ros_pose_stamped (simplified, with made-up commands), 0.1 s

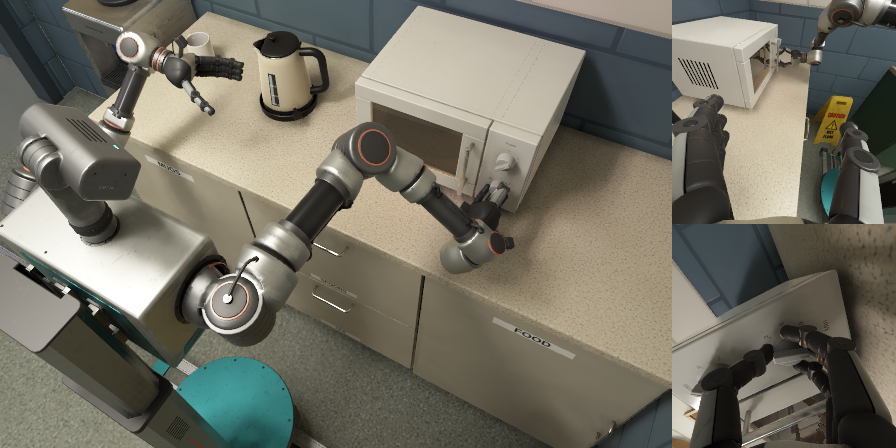R 703 -511 51, 99 1 -14, -13 34 -93, 30, tips 0 -18 141, 23 5 142, 0 29 148, -23 16 145. L 543 161 236, 17 -93 -33, -98 -18 1, 126, tips 0 76 145, 23 -74 147, 0 -74 147, -23 -74 147. Base. Camera -160 -655 1107, 46 34 -82, 51 -86 -7
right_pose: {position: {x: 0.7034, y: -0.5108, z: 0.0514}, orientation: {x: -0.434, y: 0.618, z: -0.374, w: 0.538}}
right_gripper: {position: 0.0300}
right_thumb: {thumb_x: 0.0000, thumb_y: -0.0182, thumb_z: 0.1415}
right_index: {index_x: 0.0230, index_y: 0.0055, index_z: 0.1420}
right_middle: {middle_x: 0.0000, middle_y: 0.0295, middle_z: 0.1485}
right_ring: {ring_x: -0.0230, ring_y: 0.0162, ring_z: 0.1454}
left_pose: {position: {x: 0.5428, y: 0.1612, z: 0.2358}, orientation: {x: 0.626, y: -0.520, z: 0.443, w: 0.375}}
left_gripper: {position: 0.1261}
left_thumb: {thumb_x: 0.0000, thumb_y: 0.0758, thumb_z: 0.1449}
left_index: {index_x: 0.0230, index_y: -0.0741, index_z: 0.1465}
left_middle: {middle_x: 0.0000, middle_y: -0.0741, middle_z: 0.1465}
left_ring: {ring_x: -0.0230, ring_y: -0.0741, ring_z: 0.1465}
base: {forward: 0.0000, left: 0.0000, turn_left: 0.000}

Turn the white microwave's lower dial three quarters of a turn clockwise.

right_pose: {position: {x: 0.7039, y: -0.5073, z: 0.0468}, orientation: {x: -0.280, y: 0.706, z: -0.237, w: 0.606}}
right_gripper: {position: 0.0152}
right_thumb: {thumb_x: 0.0000, thumb_y: 0.0155, thumb_z: 0.1231}
right_index: {index_x: 0.0230, index_y: 0.0040, index_z: 0.1406}
right_middle: {middle_x: 0.0000, middle_y: -0.0093, middle_z: 0.1320}
right_ring: {ring_x: -0.0230, ring_y: -0.0065, ring_z: 0.1349}
left_pose: {position: {x: 0.5442, y: 0.1617, z: 0.2355}, orientation: {x: 0.626, y: -0.520, z: 0.443, w: 0.375}}
